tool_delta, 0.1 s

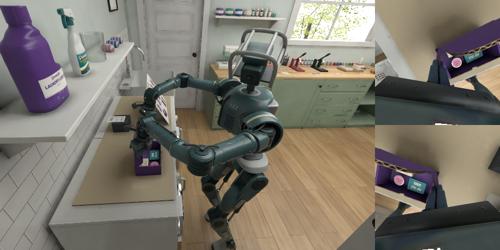R -228 648 938, -23 96 -15, -64 -4 76, 2. L -209 646 697, -25 96 11, 53 4 85, 2. Base. Camera 1671, 2 55 83, 100 -4 0

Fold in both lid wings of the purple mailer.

R499490501494502526498 L499510501506502473498 B500500500
